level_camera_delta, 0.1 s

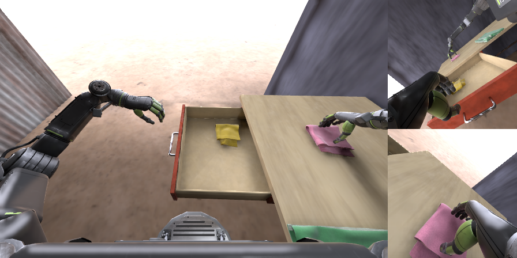R 591 435 361, 0 100 0, 2 0 100, 75, tips 15 2 125, 21 91 125, 4 92 125, -12 92 122, -27 90 109. L -164 398 399, 43 90 -1, -90 43 3, 31, tips 15 -24 124, 21 -70 125, 4 -70 125, -12 -70 121, -28 -72 110. Base. Head 0 49. Camera 1277, 0 75 66, 100 0 0

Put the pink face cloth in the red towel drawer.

R500502500500500500499t500501500i500500500m500500500r500500500l499503498 L500500500500500500501t500500500i500500501m500500500r500500500l500500500 B500500500
